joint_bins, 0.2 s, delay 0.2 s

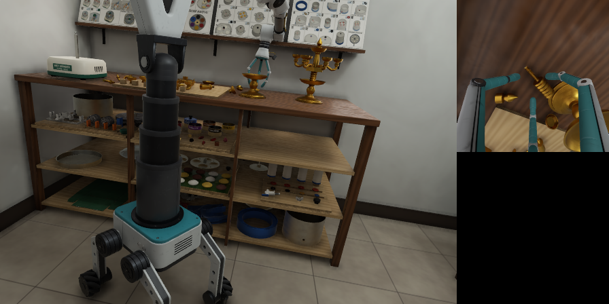R joints 59 101 -101 48 -49 71 -6, 176 -832 853, 1 13 -99, -52 85 11, 66, tips 0 -39 200, 34 19 199, -34 20 199. Torso joints 372. Base. Camera -781 608 1016, 58 -75 -33, -77 -63 10

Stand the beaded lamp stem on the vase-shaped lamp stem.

128 128 128 128 128 128 128 96 128 128 128 128 128 128 128 128 128 128 128 128 128
